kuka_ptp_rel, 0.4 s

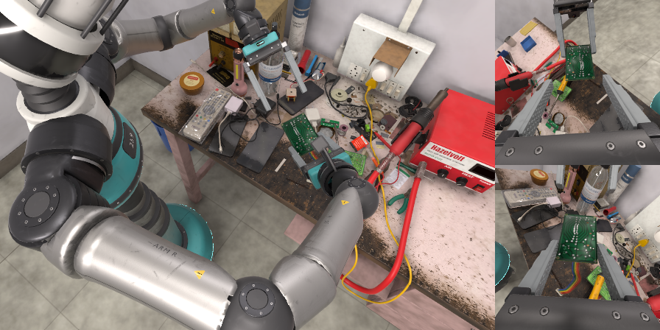R joints 101 41 -118 88 -16 46 -107, 447 -5 952, -5 84 -54, 94 22 27, 61. L joints 29 48 -12 118 -89 74 -46, 416 106 993, 33 -77 -55, -94 -20 -29, 80. Torso joints 193. Camera 239 -378 1563, 9 49 -87, 99 -17 1

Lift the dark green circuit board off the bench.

R: GRIP(51.3)
L: PTP_REL {A1 -1.12, A2 -3.15, A3 -2.69, A4 -0.66, A5 -3.17, A6 -2.72, A7 -1.17}
